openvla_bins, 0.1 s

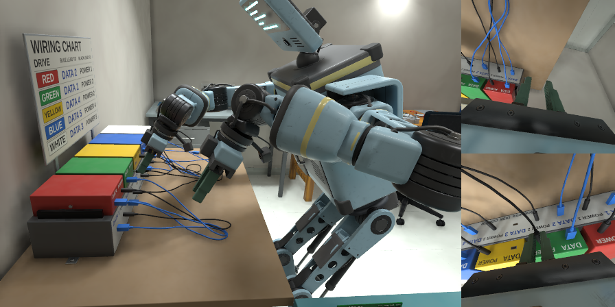R -264 43 901, -54 81 23, 11 34 -93, 11. L -64 79 618, -53 82 23, 10 33 -94, 28. Base. Camera 1288, 5 -94 -34

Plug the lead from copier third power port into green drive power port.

126 128 127 128 128 128 0 128 128 128 128 128 128 64 128 128 128
